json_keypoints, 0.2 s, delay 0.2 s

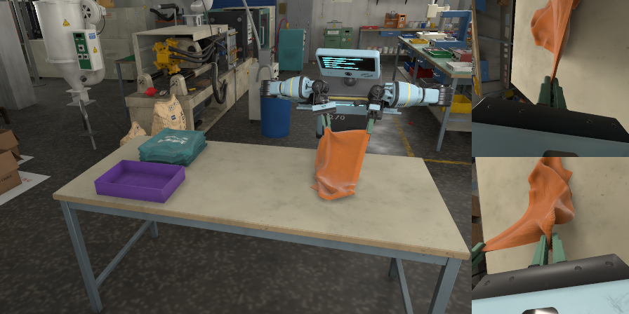R 561 -105 202, 45 24 -86, 10 -97 -21, 10. L 555 90 194, 68 -11 -72, -73 0 -69, 3. Base. Camera 2165 -114 788, -87 -25 -43, -26 96 -3
{"right": {"points": [507.5, -133.6, 305.5, 559.4, -90.6, 205.2, 562.5, -119.4, 198.8]}, "left": {"points": [472.7, 103.3, 280.9, 546.5, 90.1, 186.5, 562.9, 90.1, 202.0]}, "base": [0.0, 0.0, 0.000]}

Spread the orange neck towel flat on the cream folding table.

{"right": {"points": [474.4, -129.3, 274.0, 515.5, -90.7, 167.2, 517.3, -116.6, 161.8]}, "left": {"points": [436.3, 102.8, 248.7, 501.4, 90.8, 148.1, 517.5, 90.5, 160.6]}, "base": [0.0, 0.1, 0.000]}
